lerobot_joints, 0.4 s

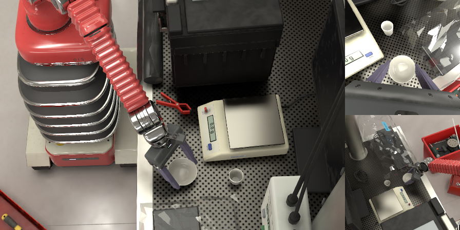R joints -34 43 83 19 30 -36, 636 460 34, 27 37 -89, 82 -58 0, 86. Camera 1271 473 1696, -45 -2 -89, 2 100 -4
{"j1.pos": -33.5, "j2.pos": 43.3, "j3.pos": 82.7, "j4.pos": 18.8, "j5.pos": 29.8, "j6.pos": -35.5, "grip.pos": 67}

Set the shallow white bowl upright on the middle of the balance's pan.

{"j1.pos": -33.5, "j2.pos": 42.6, "j3.pos": 82.4, "j4.pos": 18.3, "j5.pos": 30.7, "j6.pos": -34.9, "grip.pos": 57}
